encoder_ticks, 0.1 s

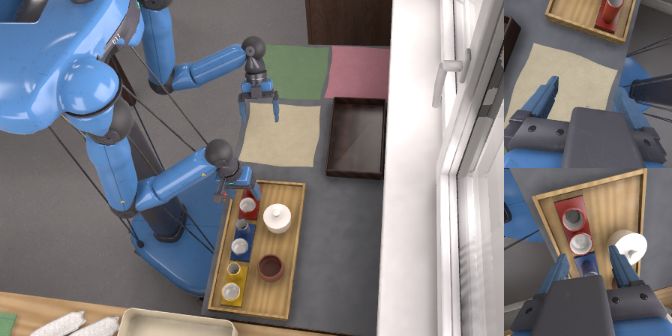R joints -20 -19 138 -3 -110 -69, 315 -144 122, 16 0 -99, 99 -4 16, 68. L joints 11 -19 131 38 -110 -80, 319 131 125, 7 -57 -82, -99 -12 0, 94. Torso joints 641. Base. Camera 649 -856 1479, -20 50 -84, 98 16 -14
1824,1830,3620,2012,791,1258,68,2171,1837,3541,2478,791,1141,94,641,0,0,2048

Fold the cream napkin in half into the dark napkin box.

1818,1832,3619,2010,790,1263,68,2177,1837,3539,2480,789,1137,94,641,0,4,2048
